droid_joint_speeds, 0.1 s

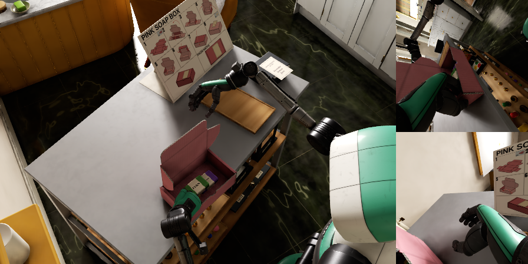R joints 56 22 -5 64 73 -74 10, 680 -192 890, -11 82 -57, 99 11 -3, 47, tips 15 16 124, 21 77 125, 4 77 125, -12 79 121, -27 80 109. L joints 34 31 -24 110 59 -74 -67, 529 100 791, 46 -1 -89, 5 100 2, 4, tips 16 -38 124, 25 -55 125, 5 -57 125, -12 -59 121, -28 -88 110. Torso joints 178. Base. Camera 172 475 1904, 36 -47 -81, -80 -60 -1

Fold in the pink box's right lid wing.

[-0.06, -0.06, 0.02, 0.04, -0.03, 0.16, -0.03, 0.51, 0.000, 0.000, 0.000, 0.000, 0.000, 0.000, 0.000, 0.000, 0.000, 0.000, 0.000, 0.000, 0.000, 0.000, 0.000, -0.03, 0.00, -0.01, 0.02, -0.05, 0.03, 0.04, 1.00, 0.006, 0.000, -0.009, 0.000, 0.000, 0.000, 0.000, 0.000, 0.000, 0.000, 0.000, 0.000, 0.000, 0.000, 0.000, 0.000, 0.000, 0.000, 0.00]
